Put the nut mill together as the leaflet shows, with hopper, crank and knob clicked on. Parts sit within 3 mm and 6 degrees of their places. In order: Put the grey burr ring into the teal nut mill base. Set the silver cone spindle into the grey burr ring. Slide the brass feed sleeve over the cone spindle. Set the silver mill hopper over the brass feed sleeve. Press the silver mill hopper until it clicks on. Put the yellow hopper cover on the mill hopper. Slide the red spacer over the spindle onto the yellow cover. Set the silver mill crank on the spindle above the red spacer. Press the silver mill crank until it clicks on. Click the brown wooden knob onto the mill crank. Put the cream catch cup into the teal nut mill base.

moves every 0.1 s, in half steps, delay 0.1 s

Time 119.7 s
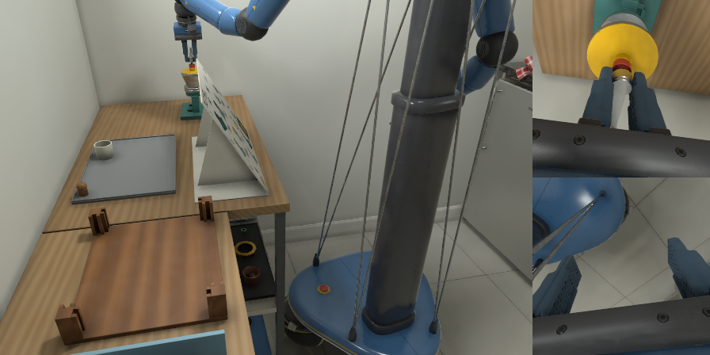C529 R630681587496599509534492594094e651565529 L430597636498599516401501486021e489554574

L500502500
hold
hold
L500500500499500502511
hold
L500500500500500500500
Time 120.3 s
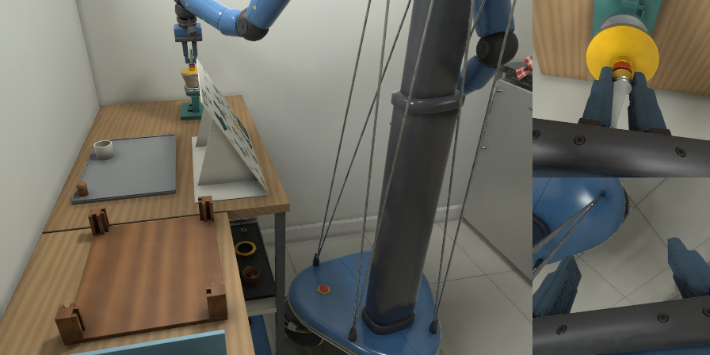C529 R630681587496599509534492594094e651565529 L430597636498599516401500486021e490555574

hold
hold
hold
L500492500
L500478503
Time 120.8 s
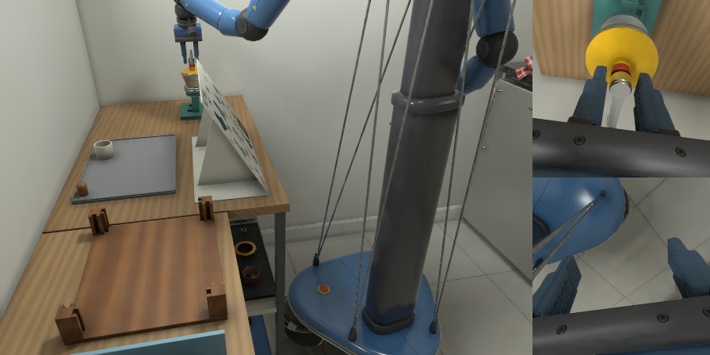C529 R629681587496599509534492594094e651565529 L430596636498599516401500486032e489555574

L498470509
L499476517
L499486517
hold
hold
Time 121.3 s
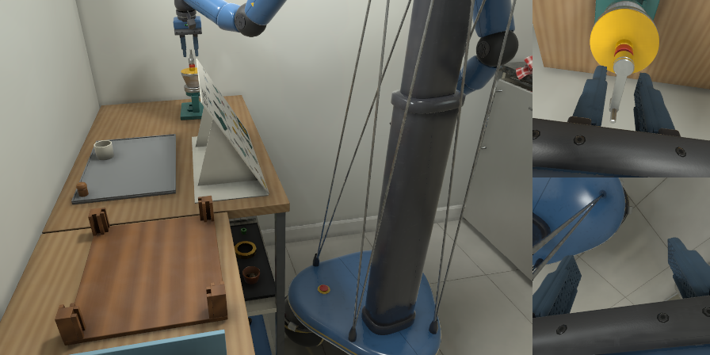C529 R630681587496600509534492594094e651565529 L429591639498599516401500486032e488552577

L501500498500500500468
hold
hold
hold
hold
hold
